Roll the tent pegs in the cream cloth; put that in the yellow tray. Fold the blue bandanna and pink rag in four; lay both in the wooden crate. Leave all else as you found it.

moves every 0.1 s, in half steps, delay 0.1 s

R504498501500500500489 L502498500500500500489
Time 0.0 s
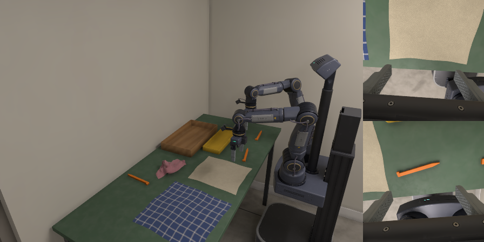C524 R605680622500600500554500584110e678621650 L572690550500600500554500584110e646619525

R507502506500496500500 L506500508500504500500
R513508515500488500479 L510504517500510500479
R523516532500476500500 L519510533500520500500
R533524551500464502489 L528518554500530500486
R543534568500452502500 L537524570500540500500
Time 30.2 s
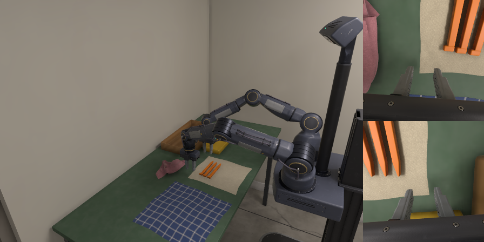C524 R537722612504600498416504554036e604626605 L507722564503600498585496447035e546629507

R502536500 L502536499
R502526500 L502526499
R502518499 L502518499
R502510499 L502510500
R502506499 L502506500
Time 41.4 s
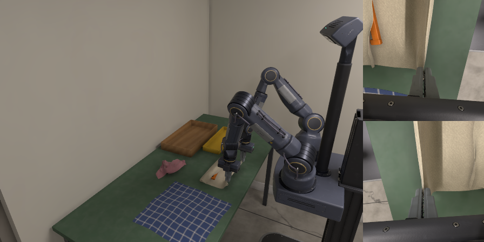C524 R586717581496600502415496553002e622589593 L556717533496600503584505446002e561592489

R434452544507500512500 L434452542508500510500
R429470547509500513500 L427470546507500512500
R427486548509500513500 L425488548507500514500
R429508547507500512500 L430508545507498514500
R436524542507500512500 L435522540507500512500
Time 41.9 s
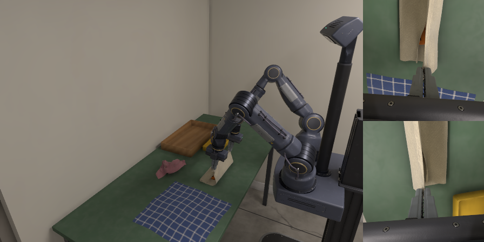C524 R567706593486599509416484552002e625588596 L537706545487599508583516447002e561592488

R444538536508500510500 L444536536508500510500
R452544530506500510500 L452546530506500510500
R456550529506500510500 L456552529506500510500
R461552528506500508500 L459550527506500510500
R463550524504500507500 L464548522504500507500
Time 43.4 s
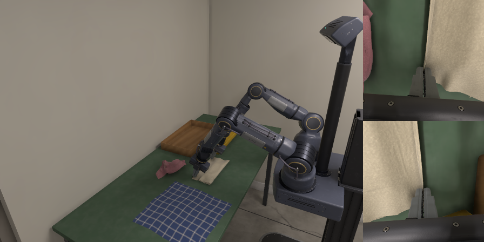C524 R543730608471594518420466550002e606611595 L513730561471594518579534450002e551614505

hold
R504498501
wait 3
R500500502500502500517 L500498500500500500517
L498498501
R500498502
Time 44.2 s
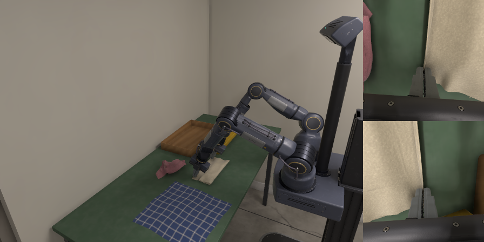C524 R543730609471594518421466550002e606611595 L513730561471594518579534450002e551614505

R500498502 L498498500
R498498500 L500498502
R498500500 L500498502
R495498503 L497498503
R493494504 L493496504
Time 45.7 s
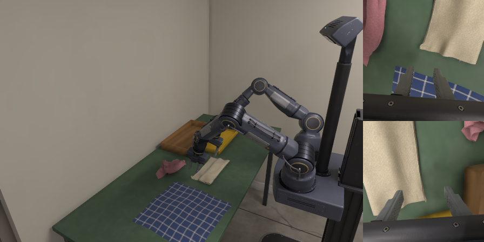C524 R539714599481597512418478552078e610605597 L511711547481598512589522459034e552603487

R507484428488500483500 L524464409490480481500
R508486432489500485500 L522466415490482483500
R512498443493500486500 L519472430491484486500
R513510454495500488500 L514478448493486488503
R514522466495500495500 L510486467496492493500
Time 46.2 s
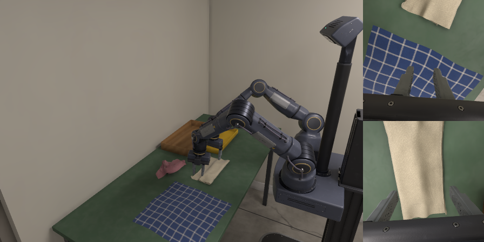C524 R541711580497600503416496553090e606607592 L517702524496600502597504475034e556595473

R515530479497500497500 L506492483
R514526491
R509516496
hold
L502498500500498500500
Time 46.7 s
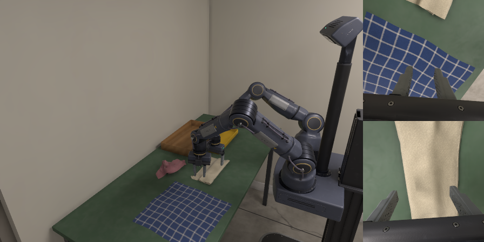C524 R544717575500600500416500554090e604610590 L518700520500600500598500478037e558594471

R504498501
hold
hold
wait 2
L503498503
hold
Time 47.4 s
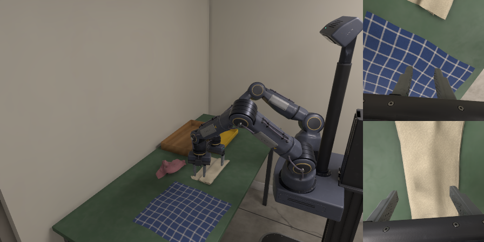C524 R544717575500600500416500553090e604610590 L518700520500600500598500479037e558594471

hold
hold
R502506500500500500503
R502514499
R502522499
R502530500
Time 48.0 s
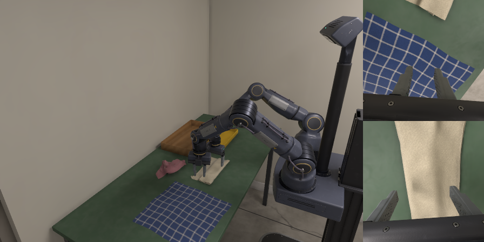C524 R544719574501600500415501553090e603611590 L518700520500600500598500479037e558594471

R504536501500500502500
R504538501
R502532500
R502526500
R502518500
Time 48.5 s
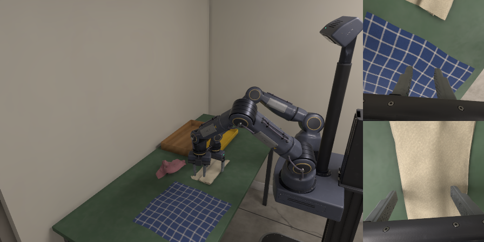C524 R544729574500600500415500553093e600617590 L518700520500600500598500479037e558594471

R502510500500500500481
hold
R504498501500500500463
hold
R502500500500500500460
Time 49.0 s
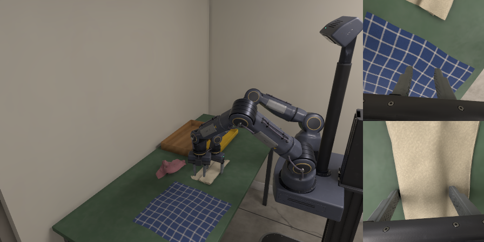C524 R544731574500600500415500553080e599619590 L518700520500600500598500479037e558594471

R502498500500500500490
R502496500500500500490
R502500500500500500490
R502500499500500500490
R502498499500500500490
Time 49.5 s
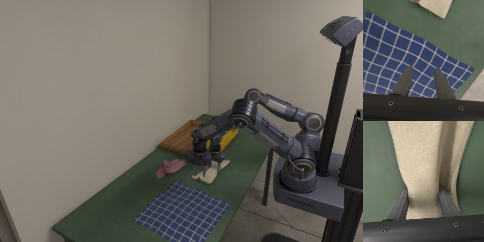C524 R544731574500600500415500553049e599619590 L518700520500600500598500479037e558594471

R502496500500500500490
R502498500500500500490
R504498501500500500490
R504498501500500500490
R502498500500500500490
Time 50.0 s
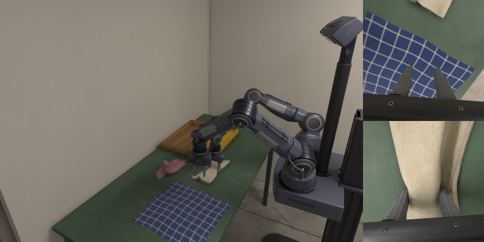C524 R544731574500600500415500553048e599618589 L518700520500600500598500479037e558594471

R502498499498500500490
hold
R504492501
R504484501
R502470500
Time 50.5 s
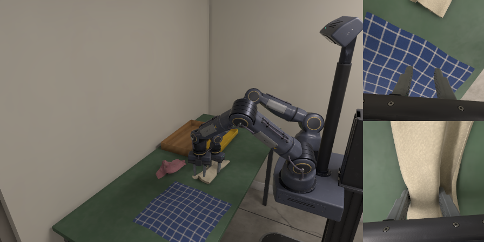C524 R544731574500600500415500553047e600618590 L518700520500600500598500479037e558594471

R502458500
R505448505
R505442512
R509442525
R512442538e528474529
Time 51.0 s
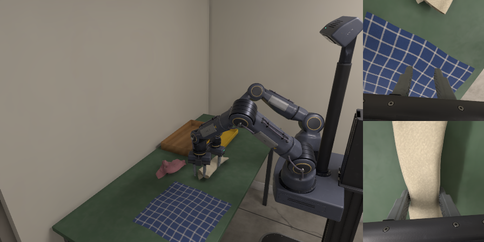C524 R544719576499600500415499553047e604611591 L518700520500600500598500479037e558594471

R515442549e533476535
R518446556
R516450553
R514456544
R509470531
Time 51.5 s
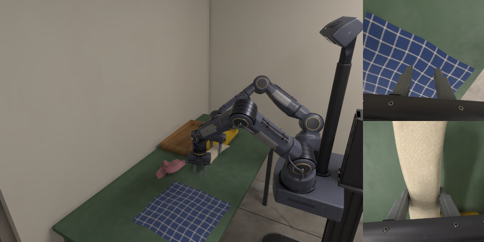C524 R547704589499600500416500553047e613603599 L518700520500600500598500479037e558594471

R507482520
R504490509
hold
hold
hold
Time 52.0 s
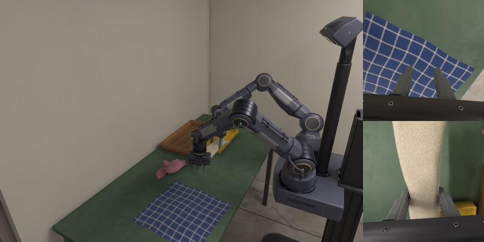C524 R548700594500600500415500553047e616601601 L518700520500600500598500479037e558594471

hold
hold
hold
R504498501499500498500
hold
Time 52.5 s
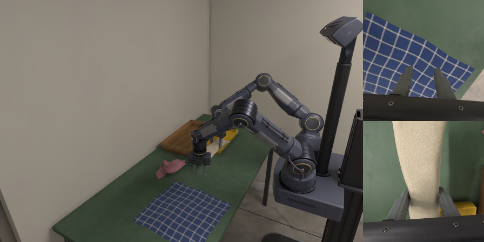C524 R548700594500600500415500553047e616601601 L518700520500600500598500479037e558594471

hold
hold
hold
hold
hold
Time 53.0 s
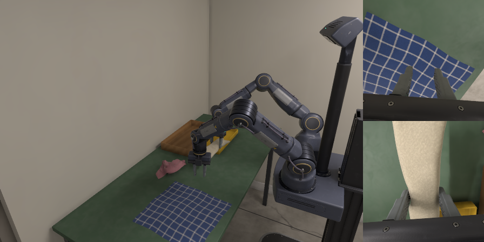C524 R548700594500600500415500553047e616601601 L518700520500600500598500479037e558594471

hold
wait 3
R508500510
R513500524
R522500546
R529502567
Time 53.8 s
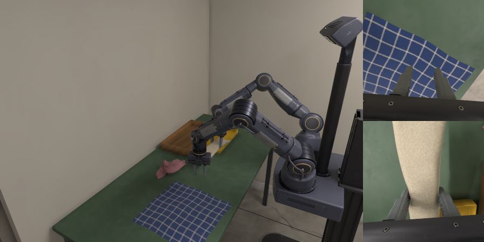C524 R550700597500600500415500553047e617601602 L518700520500600500598500479037e558594471

R536502583
R541502594500498500500
R542504599
R540504598
R540502598
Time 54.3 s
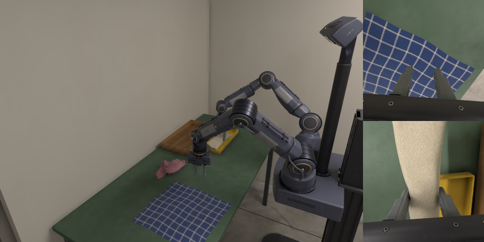C524 R559702622500600500415500553047e625601613 L518700520500600500598500479037e558594471

R543502597500498498500
R542502599
R542504599
R541504596
R538506591
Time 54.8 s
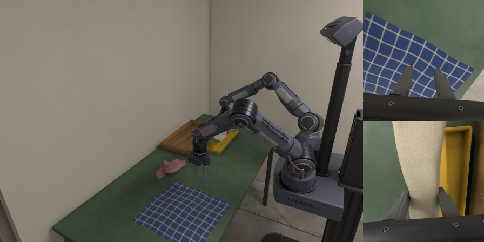C524 R571703652500600500415500552047e635607624 L518700520500600500598500479037e558594471

R533516576
R527526560500498498500
R516536537
R508546518500500500500
R498550510503500503500
